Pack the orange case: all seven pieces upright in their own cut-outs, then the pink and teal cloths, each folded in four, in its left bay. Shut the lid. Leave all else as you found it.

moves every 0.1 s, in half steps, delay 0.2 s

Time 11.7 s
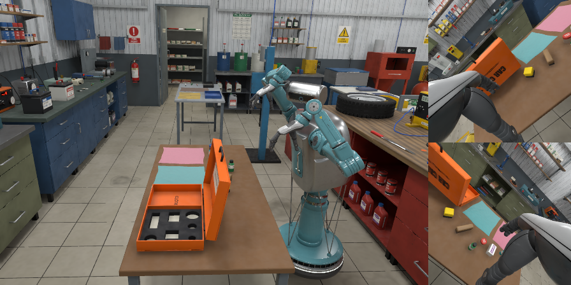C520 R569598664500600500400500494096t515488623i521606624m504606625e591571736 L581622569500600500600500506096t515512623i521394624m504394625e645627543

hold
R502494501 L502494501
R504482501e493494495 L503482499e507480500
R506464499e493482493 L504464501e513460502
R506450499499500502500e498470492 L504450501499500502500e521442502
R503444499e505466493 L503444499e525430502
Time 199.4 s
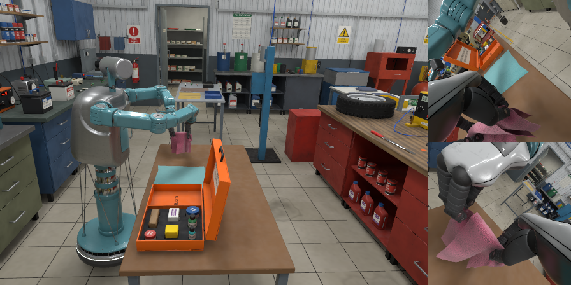C520 R460659720500600501482499598000t514535625i520551626m503550626e427615639 L435657716512599500483502599000t516464624i520450624m505453626e403606808

hold
hold
hold
hold
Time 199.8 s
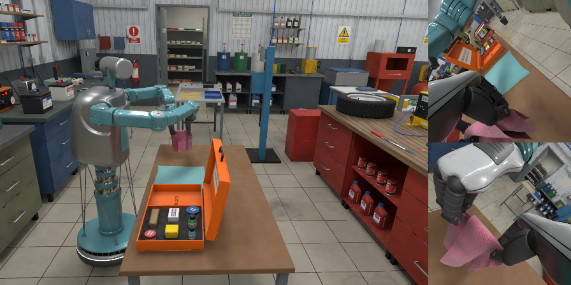C520 R461655721500600501482499598000t513535625i517551626m503550626e427613639 L436655716512599500483502599000t516464624i520450624m505453626e403605807

B500496500
B501488500
B501477500
B501467501
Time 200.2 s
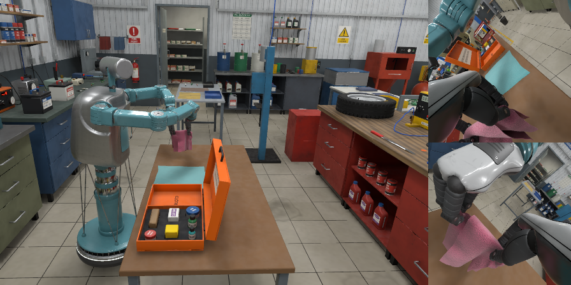C520 R461655720500600501482499598000t513535625i517551626m503550626e427613639 L435655716512599500483502599000t516464624i520450624m505453626e403605807

B501459501
B501452501
R501500498 B501446501
B501440501
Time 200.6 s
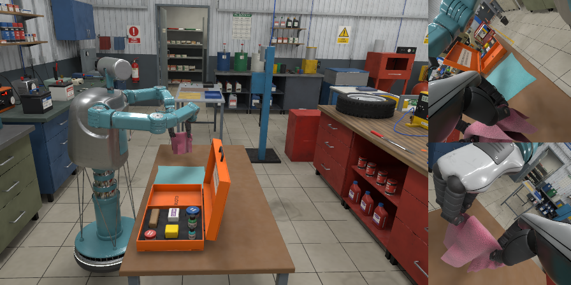C520 R462655707500600501482499598000t513535625i517551626m503550626e429613626 L437655702512599500483502598000t516464624i520450624m505453626e404605793

B501437501
B501435501
B501434501
B502435502
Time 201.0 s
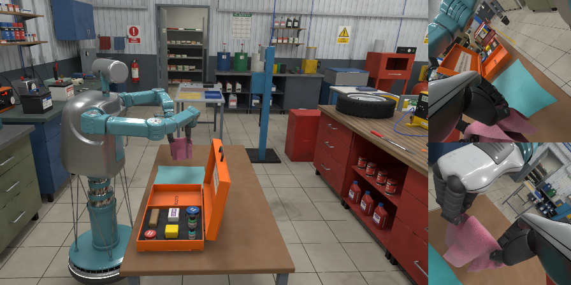C520 R464655681500600501482499598000t513535625i517551626m503550626e431613600 L438655676512599500482502598000t516464624i520450624m505453626e405605768

B502438502
B501442501
B501447501
B501453501
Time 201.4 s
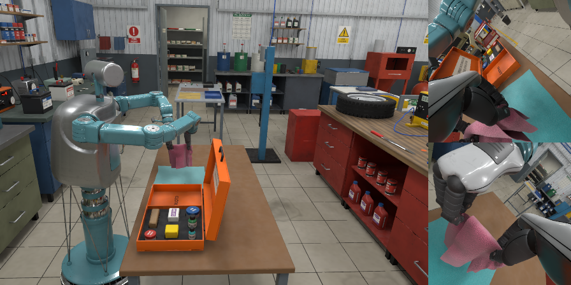C520 R466655652500600501481499598000t513535625i517551626m503550626e433613571 L440655648512599500482502598000t516464624i520450624m505453626e407605739

B501461501
B501470500
B500480500
B500490500
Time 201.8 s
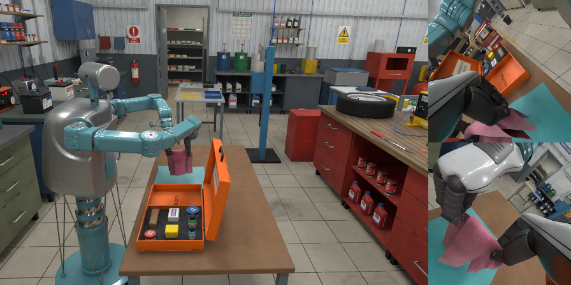C520 R467655630500600501481499598000t513535625i517551626m503550626e435613547 L442655625512599501482502598000t516464624i520450624m505453626e409605715

hold
hold
hold
hold
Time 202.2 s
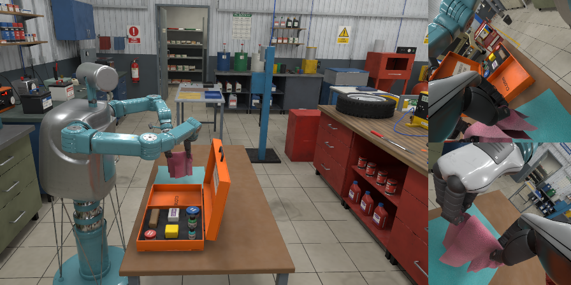C520 R468655626500600501481499598000t513535625i517551626m503550626e435613545 L442655621512599500482502598000t516464624i520450624m505453626e409605712

hold
hold
hold
hold
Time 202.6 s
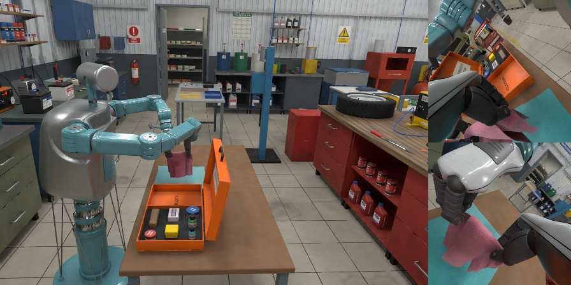C520 R468655626500600501481499598000t513535625i517551626m503550626e435613545 L442655621512599500482502598000t516464624i520450624m505453626e409605712

hold
R501504481500504500500 L501506484500504500500
R503510461500508500500 L503512463500510500500
R506518434500514500500 L503518439500514500500
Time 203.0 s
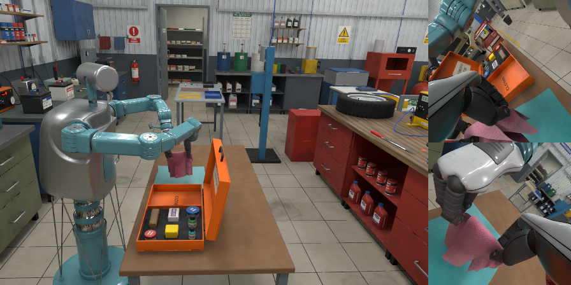C520 R468655626500600501481499598000t513535625i517551626m503550626e435613545 L442655621512599500482502598000t516464624i520450624m505453626e409605712

R506522420502516501500 L503522425500516500500
R506524412502514501500 L505526419500512500500
R506522412500510500500e484510421 L505524419500508500500e541510429
R507522415e481506432 L504522420e536508430
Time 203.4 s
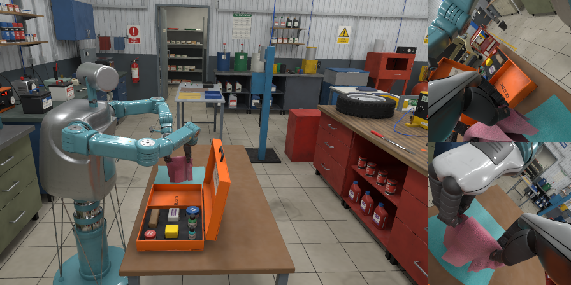C520 R469659612500600501491499600000t513535625i517551626m503550626e433617526 L443660608512599499492502600000t516464624i520450624m505453626e418609699

R505522419e478508439 L505522421e531510429
R504524423 L505526426e526514430
R506528424 L505528428e519516436
R505532428 L506532431e515520435
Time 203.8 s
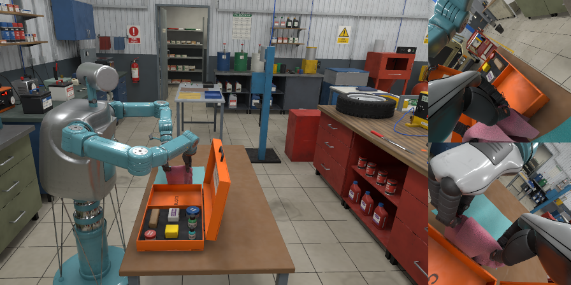C520 R470664594501600501495499600000t513535625i517551626m503550626e429619513 L444665591512599499495501600000t516464624i520450624m505453626e425611684

R505534433 L503534435
R504540437 L503538439
R504542440 L505540443
R505542443 L504542447
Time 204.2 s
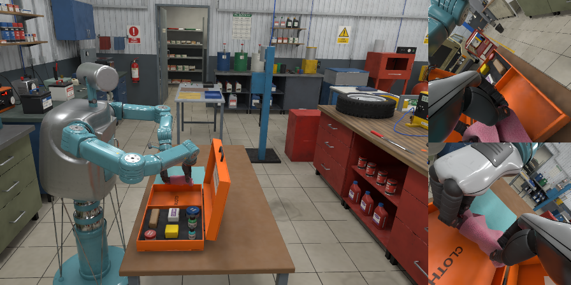C520 R470670581500600501494499600000t513535625i517551626m503550626e425622506 L445671578512599499495501600000t516464624i520450624m505453626e427614673

R504544447 L502542451
R503544453 L503542456
R502542458 L504540459
R503536463 L504536466e488542465
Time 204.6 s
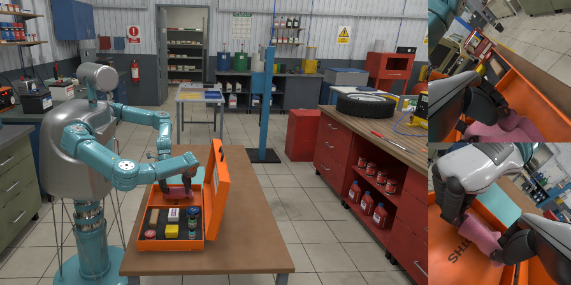C520 R471679568500600501494499600000t513535625i517551626m503550626e420626500 L445679567512599499495501600000t516464624i520450624m505453626e427620661

R503530471 L502530472e486546474
R501518484 L500518486e490530486
L501506496
hold
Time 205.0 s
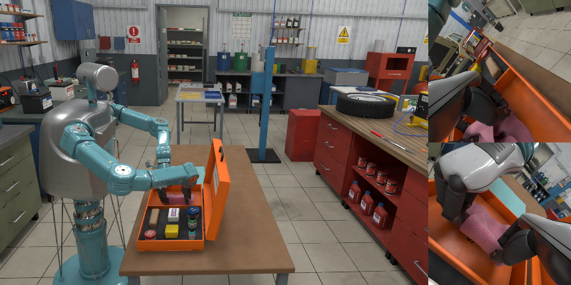C520 R472687561500600501494499600000t513535625i517551626m503550626e418629498 L446687559512599499494502600000t516464624i520450624m505453626e425628653

hold
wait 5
Rt503516495i503489496m501498498 Lt500490497i500503498m500501498
Rt502497499i504506501m500515501 L499500502t499506501i501486502m499484502
Rt501476500i503531502m500530501 Lt499525501i501467502m499468502
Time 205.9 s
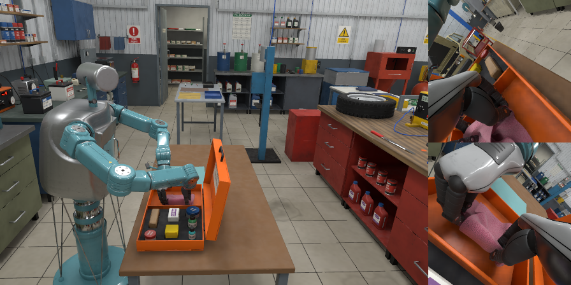C520 R472688560500600501494499600000t513535625i517551626m503550626e417629498 L446688559512599499494502600000t516464624i520450624m505453626e425629652

Rt500468499i501537500m500533500 L500500500t499532501i500464501m500460501
Rt500471499m501522499 Lt500527500i500473499m500472498
Ri500516497m501515498 Lm500485497
Rt500495499 Lm500487498
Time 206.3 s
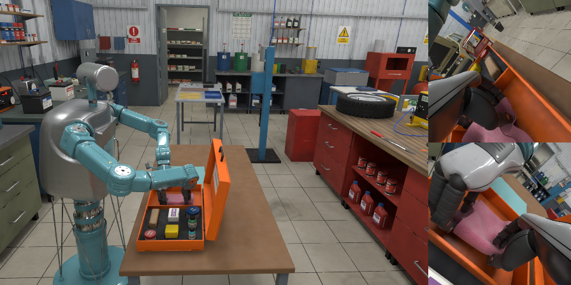C520 R472688560500600501494499600051t515513625i521580627m503579627e417629498 L446688559512599499494501600051t515487625i521419626m504423627e425629653

Rt500496500 Li500498500m500487499
Rt500495500 Lm500485500
Rt500494500 Lm500484500
Ri500499500 Lm499483499
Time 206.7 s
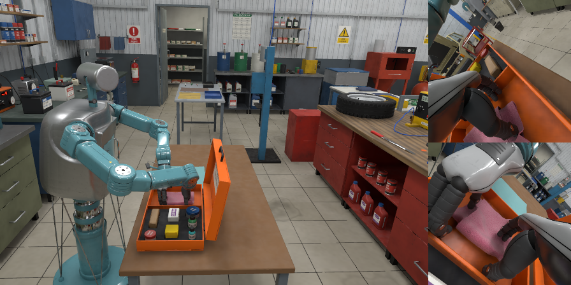C520 R471688561500600501494499600067t515508624i521590625m504589625e418629498 L446688560512599499494502600065t515496624i521411625m504419625e425629653

Rt500494499 Lm499483499
Rt501494499 Lm499482499
Rt501493499 Lm499481499
Lm499481499
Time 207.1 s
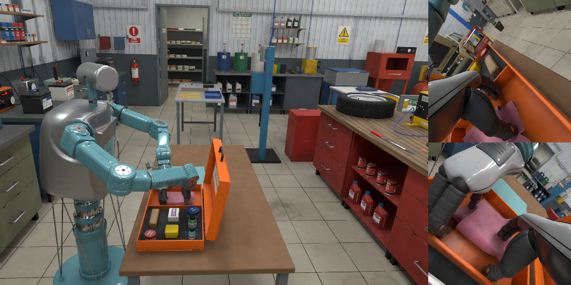C520 R471688561500600501494499600068t515507625i521589625m504589625e418629498 L446688560512599499494502600068t515496624i521410625m505416625e425629654

Rt501492499 Lm499480498
Lm498480498
R502500494t500492499
R502498497 L498494489m498482498
R500494500 L497490493
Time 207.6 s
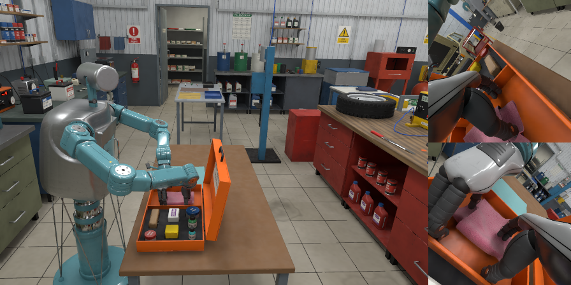C520 R471688561500600501494499600070t515505624i521589625m504589625e418629498 L446688560512599499494502600070t515496624i521410625m504412625e425630654

R501480503 L498476496e498506503
R501464506 L497460498e500502507
R500448507t500502500e506472495 L497446501m500487498
R500438507t500505500 L499438504m501498500
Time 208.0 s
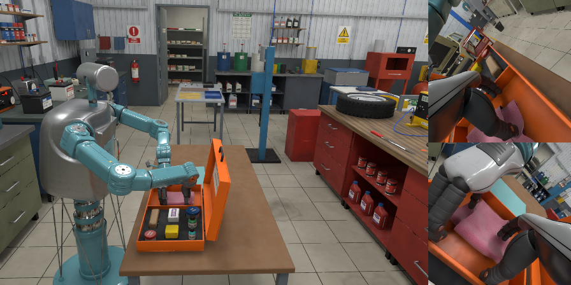C520 R472685561500600501494499600076t515499624i521589625m504589625e418629498 L446685561512599499494502600074t515496624i521410625m503403625e425630655

R499426504t500506501 L499428512m501511501
R499418504 L498422521m501514502
R498412506500504500500 L497418537m501512501
R495414511501512503500 L497420554500496500500
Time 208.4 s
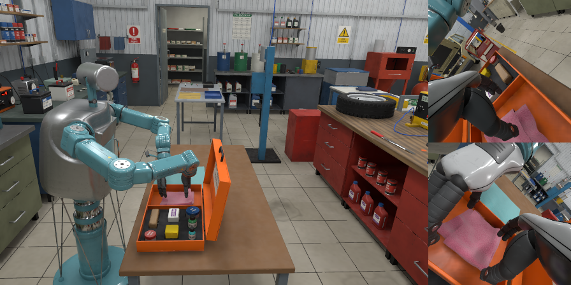C520 R471669563501600501494499600071t515503624i521589625m504589625e419621496 L445669563512599499494502600074t515496624i521410625m504404625e427623658

R491434520501520503500e496464488 L499436572499486502500m500503500
R487468530500530500500e495476489 L501462583498476503500
R487494537500536500500 L504484587498468503500
R485502540500536500500 L505496585498464503500
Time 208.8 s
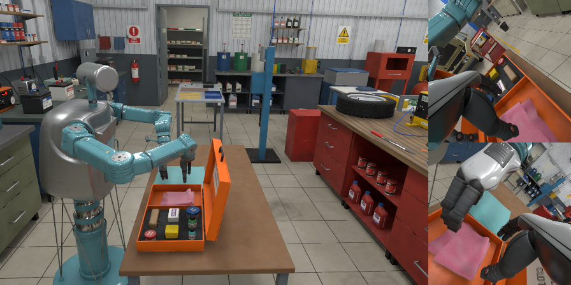C520 R470655567500600501509499600070t515504625i521589625m504589625e419614494 L445656577512599499485503599071t515496624i521410625m504410625e427617673

R485502540500536500500 L504502583499464504500e479496573
R484500538500536500500 L504502583499464502500e476494571
R484500538503538499500 L504502583499464502500
R483502539503538499500 L504502583498464503500
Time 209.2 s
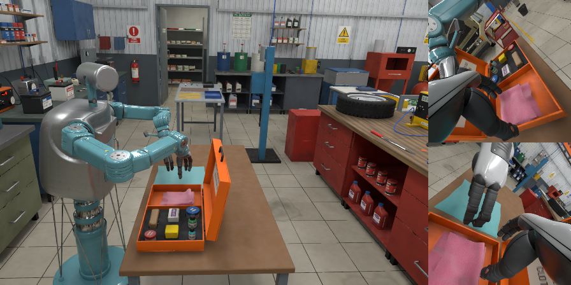C520 R467656574500600500532500595070t515504625i521589625m504589625e418614494 L446656593510599500463504593070t515496624i521410625m504410625e424616685

R485502540500536500500 L507500582498464503500
R485500540500536500500 L506502584501464503500
R485500540500536500500e519490525 L504502583501464503500
R483500539500538500500 L504500583498464503500
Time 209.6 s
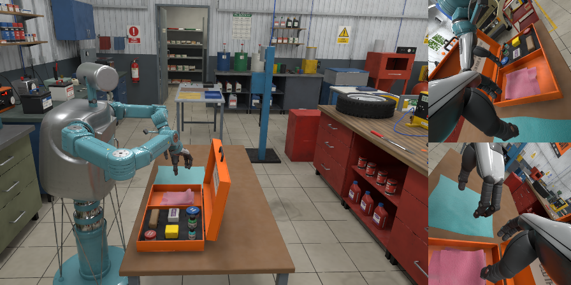C520 R464656582501600500556499583070t515504625i521589625m504589625e420612495 L447656611509600501439505579070t515496624i521410625m504410625e417617700

R483502539500538500500 L504500583498464503500
R483500539502536501500 L504502583498464503500
R486502539502536501500 L504502583499464502500e453490548
R486502539500538500500 L504502583499464502500
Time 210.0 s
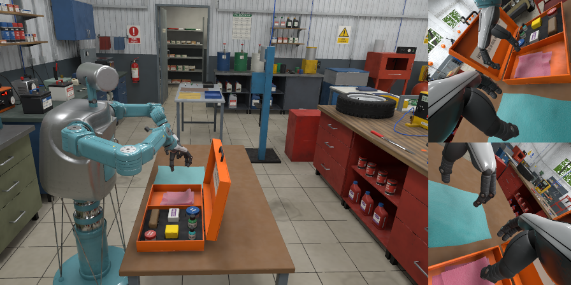C520 R460656591501600500576499565070t515504625i521589625m504589625e424611502 L448656628506600501420504560070t515496624i521410625m504410625e408617712

R485500540500538500500 L506500584498464503500
R485498540500536500500 L506500584498464503500
R484500538501536498500 L504502583501464503500
R484502538500538500500 L504502583501464503500
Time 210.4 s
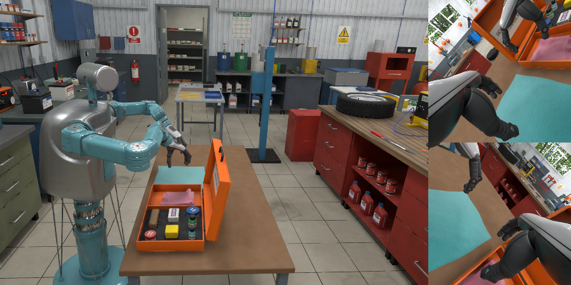C520 R457656599501600501591499542070t515504625i521589625m504589625e430612513 L449656646504600501407504537070t515496624i521410625m504410625e398616722

R484502538500536500500e515496573 L505502581498464503500
R486500539498534499500 L505502578498466503500
R487500533498530499500 L503500567499470502500
R489502524500522500500 L502500550500478500500
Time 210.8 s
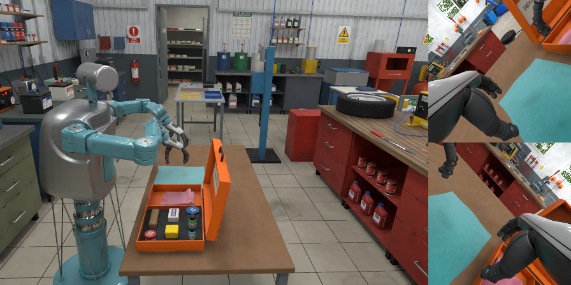C520 R454656607501600501599498517070t515504625i521589625m504589625e434612527 L450657664502600500401502512070t515496624i521410625m504410625e387614728

R494502513500512500500 L502500528500488500500
R498500506 L502500511
L501500503500498500500
R500500500500500500500
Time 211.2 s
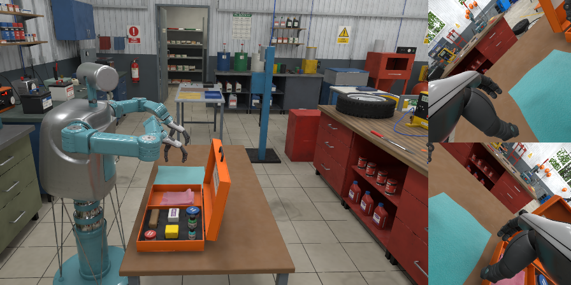C520 R452657612502600500600498503070t515504625i521589625m504589625e435613538 L451657673501600500400501498070t515496624i521410625m504410625e381613731

hold
R500504500 L501502498
R502516501 L502516497
R502534504 L503536492
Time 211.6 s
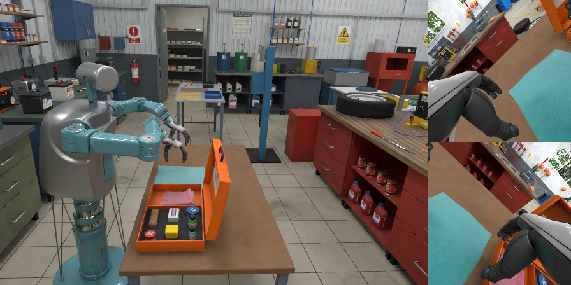C520 R452657612502600500600498502070t515504625i521589625m504589625e435613538 L451657673501600500400501497070t515496624i521410625m504410625e381613731

R504560508 L506560487
R508582510e494538508 L508580484e517526490
R509594511e493544510 L510594482
R508596510e490548510 L510596482
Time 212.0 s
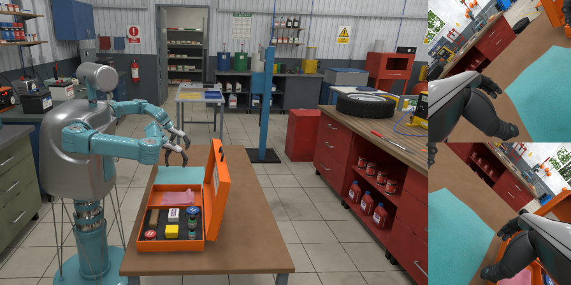C520 R453666613501600500600499503070t515504625i521589625m504589625e435617539 L452666671501600500400501497070t515496624i521410625m504410625e382616730

R505592506e489548509 L507592486
R504580505e488540507 L504580491
R501560503e491530506 L502560497500502500500
R500538500 L500540500
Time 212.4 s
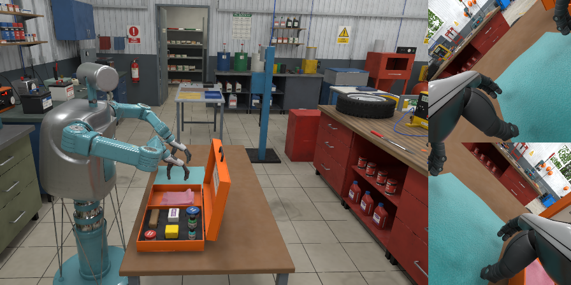C520 R455686614501600500600499503070t515504625i521589625m504589625e433626541 L453686668501600500400501497070t515496624i521410625m504410625e386624727

R500520500 L500518500
R501506498 L500506500
hold
R499506497500502500500
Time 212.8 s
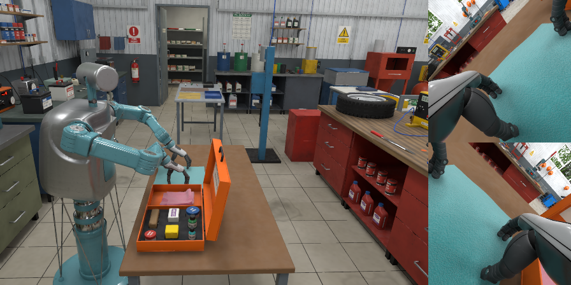C520 R455692615501600500600499503071t515504624i521589625m504589625e432631542 L453692667501600500400501498071t515496624i521410625m504410625e387628726

hold
Lm501500500
R500504500t500505500i500494500m500495500 L500502500t500494500i500505500m500505500
L499502497
R501502503i500494500 Li500505500
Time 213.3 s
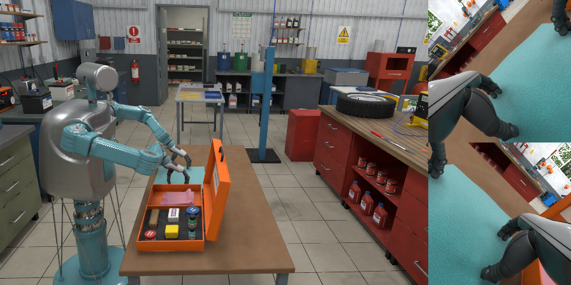C520 R455692615501600500600499502070t515504624i521588625m504589625e432631542 L453692667501600500400501498070t515496624i521411625m504411625e387628726

Rt501505500i500494500m500495500 Lt500494500i500505500m500505500
Rt501505500i500494500m500495500 Li500505500m500505500
Rm500495500 Lt501494500i500505500
Rt501506500i500495500m500495500 Lt501494500i500505500m500505500
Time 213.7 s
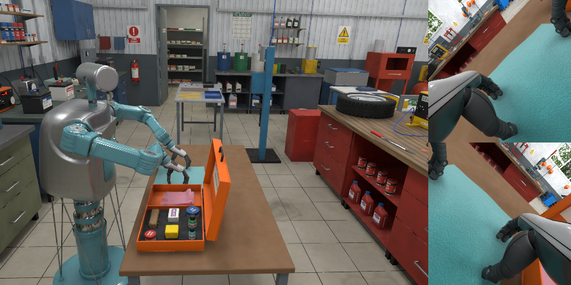C520 R455692615501600500600499502063t514505624i521581625m504585625e432631542 L453692667501600500400501498062t514493624i521417625m504415625e387628725

R501502498i500495500m500495500 Li500505500m500505500
Rt501506500m500495500 Lt501494500i500505500m500505500
Rt501506500i500496500m500495500 L502500501i500505500m500505500
Rt501506500i500496500m500495500 Lt501494500i500505500m500505500
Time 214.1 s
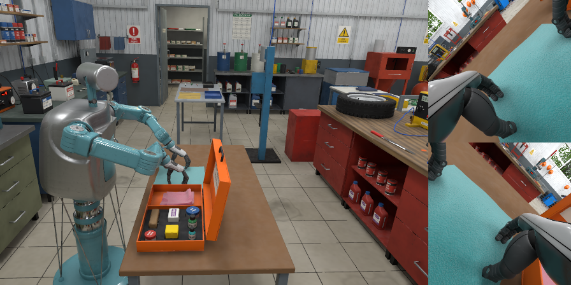C520 R455692615501600500600499502056t514507624i521575625m504580625e432631542 L453692667501600500400501498054t515490624i521422625m504419625e387628725

Rt501507500i500496500m500495500 Lt500495500i500505500m500505500
Ri500496500m500495500 Lt500495500i500505500m500505500
Rt501507500i500496500m500495500 Lt500495500i500505500m500505500
Ri500496500m500495500 Lt500495500i500505500m500505500
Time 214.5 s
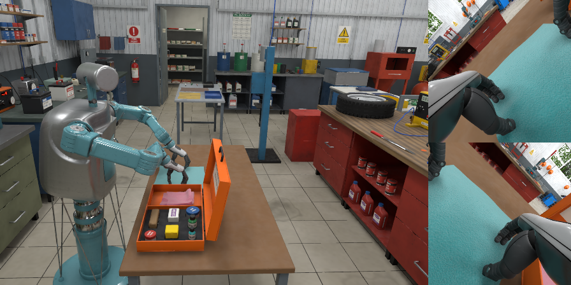C520 R455692615501600500600499502048t514509624i521570625m505576625e432631542 L453692667501600500400501498043t515485624i521429625m504425625e387628725

Rt501507500i500496500m500495500 Lt500495500i500505500m500505500
Ri500496500m500495499 Lt500495500i500506500m500505500
R501500498t500507500i500496500m500494499 Lt500495500i500506500m500505500
Ri500496500m500495500 Lt500495500i500506500m500505500
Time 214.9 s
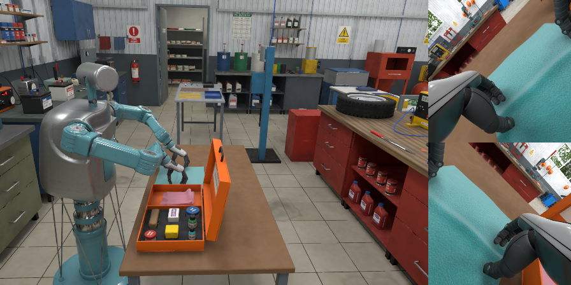C520 R455692615501600500600499502042t515512624i521566625m505572626e432631542 L453692667501600500400501498035t515482624i521434626m504430625e387628725

Rt500507500i500496500m500496500 Lt500494500i500506500m500505500
Rt500506500i500496500m500496500 Lt500494500i500506500m500505500
Rt500506500i500496500m500495500 Lt500493500i500507500m500505500
Rt500507500i500496500m500495500 Lt500493500i500507499m500505500
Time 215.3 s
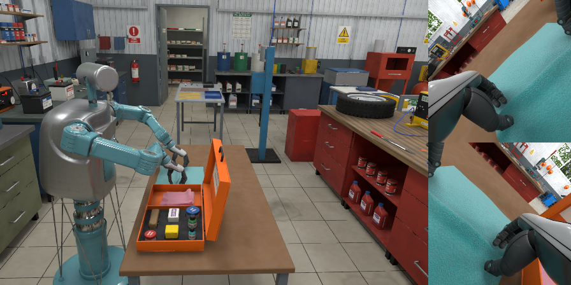C520 R455692615501600500600499502031t515517624i521560625m505566625e432631542 L454692667501600500400501498024t515478625i521441626m504437625e387628725

R502502501t500507500i500496500m500496500 Lt500493500i500508499m500505500
Rt500507500i500496500m500495500 Lt500494500i500508499m500505500
R501502498t500508500i500495500m499495500 L499500502t500493500i500506499m500505500
Rt501508500i500495500m499495500 L501500503t500492500i500505499m500505500
